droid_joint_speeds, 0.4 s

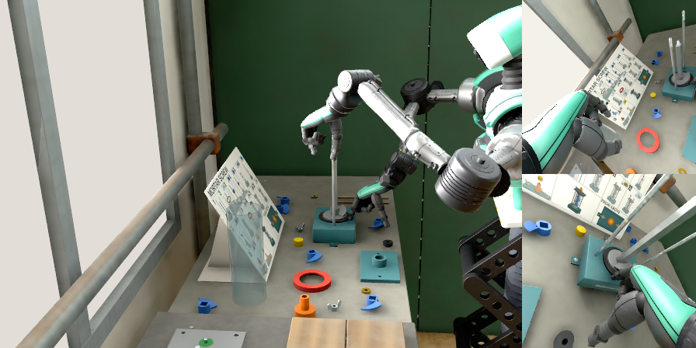R joints 93 41 -117 125 34 -82 117, 418 -112 61, -1 0 -100, 95 -32 -1, 72, tips 15 -12 123, 15 106 124, 6 43 74, -10 40 66, -21 39 60. L joints 85 66 -51 111 88 -78 15, 501 217 375, 2 -8 -100, -87 49 -5, 27, tips 15 -18 124, 15 -76 125, 6 -43 75, -10 -40 66, -21 -39 60. Torso joints 241. Base. Camera 284 1599 795, 25 -91 -32, -97 -25 -5

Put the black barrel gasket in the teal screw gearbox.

[0.00, 0.00, 0.00, 0.00, 0.00, 0.00, 0.00, 0.23, 0.000, 0.000, 0.000, 0.000, -0.003, -0.001, 0.000, 0.000, 0.000, 0.000, 0.000, 0.000, 0.000, 0.000, 0.000, 0.01, 0.00, 0.01, -0.04, 0.08, -0.08, 0.12, 0.71, 0.000, 0.000, 0.000, 0.000, 0.000, 0.000, 0.000, 0.000, 0.000, 0.000, 0.000, 0.000, 0.000, 0.000, 0.000, 0.000, 0.000, 0.000, 0.000]
